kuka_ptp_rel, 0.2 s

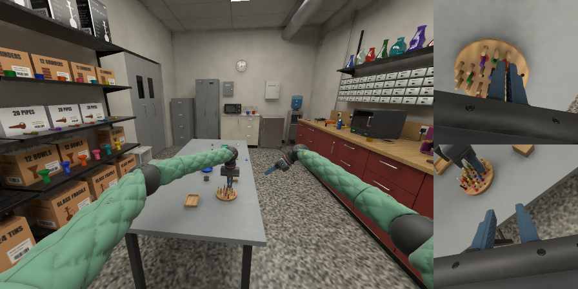R joints 78 23 -64 53 -71 74 -45, 1064 -91 146, 7 74 -67, 93 -29 -21, 30. L joints 88 19 -92 54 89 -86 38, 1036 127 47, 0 0 -100, 4 -100 0, 4. Torso joints 570. Camera 159 19 576, 94 20 -29, 21 -98 0

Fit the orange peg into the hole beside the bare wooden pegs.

L: PTP_REL {A1 -0.27, A2 0.00, A3 0.02, A4 -0.07, A5 -0.16, A6 0.21, A7 -0.05}
L: GRIP(0.3)
